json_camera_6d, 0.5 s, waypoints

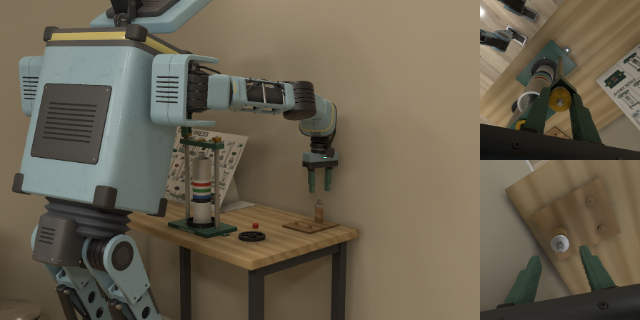R 264 93 2157, 0 99 17, -88 8 -46, 51. L -174 -89 2128, 0 99 17, 27 -16 95, 27. Base. Camera 570, 0 -99 -16
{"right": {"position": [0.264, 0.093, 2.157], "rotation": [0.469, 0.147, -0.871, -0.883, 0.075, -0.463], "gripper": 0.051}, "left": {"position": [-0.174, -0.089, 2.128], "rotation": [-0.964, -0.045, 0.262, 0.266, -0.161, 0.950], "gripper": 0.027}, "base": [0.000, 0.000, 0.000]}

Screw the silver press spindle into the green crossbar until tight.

{"right": {"position": [0.264, 0.111, 2.160], "rotation": [0.460, 0.150, -0.875, -0.888, 0.082, -0.453], "gripper": 0.051}, "left": {"position": [-0.174, -0.089, 2.129], "rotation": [-1.000, -0.005, 0.019, 0.019, -0.166, 0.986], "gripper": 0.037}, "base": [-0.001, 0.000, 0.000]}
